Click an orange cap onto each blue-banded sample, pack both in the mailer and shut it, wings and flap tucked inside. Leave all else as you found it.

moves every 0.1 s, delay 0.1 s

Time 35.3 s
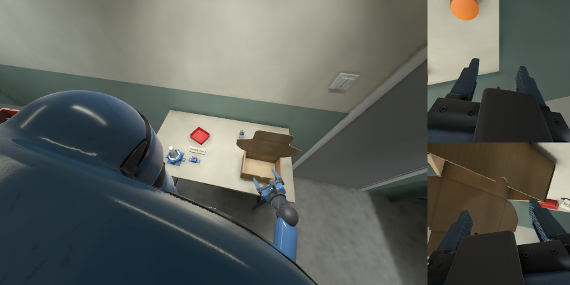C557 R566680317493550586415542468094e546651190 L394684375497577564411468533062e453652283

hold
L499504495498504497500
L498507489496509493500
L496511482495516489500
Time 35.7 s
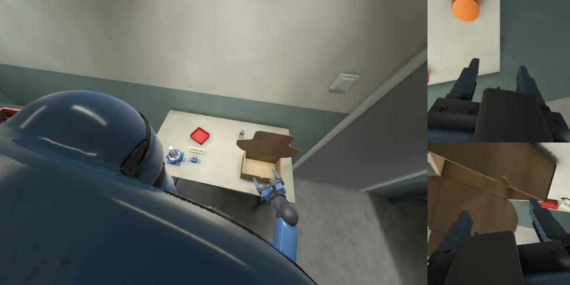C557 R566680317493550586415542468094e547651190 L395685374500577563411471536062e453652283

L495514475494522485500
L498514471496523484500
L501512471498520485500
L503510480500514488500
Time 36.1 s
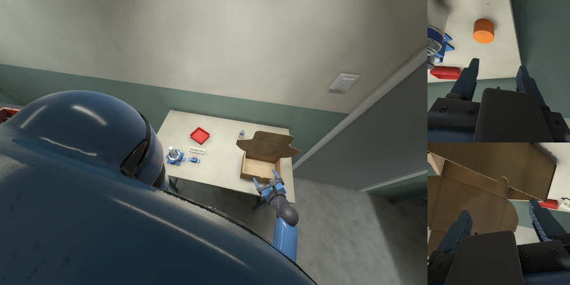C557 R566680317493550586415542468094e546651190 L393691364533578553422491562062e440649288

L505508491501509492500
L505505497
L502501499500501499500
hold
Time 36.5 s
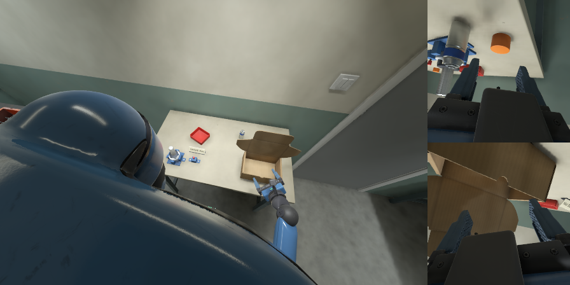C557 R566680317493550586415542468094e547651190 L395694358551572548432500573062e434647290

L500500500
L500501501
L503506504
L507512507
